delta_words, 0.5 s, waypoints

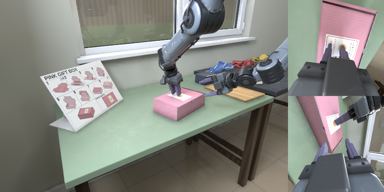R 294 306 825, -60 45 66, -30 -89 34, 60. L 162 349 903, 25 94 23, 67 0 -74, 28. Base. Camera 446, -2 37 93, 100 6 0

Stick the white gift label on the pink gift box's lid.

R right 49 up 35 away 25 tipaway 0 L right 25 down 7 near 30 tipaway 0 B500500500
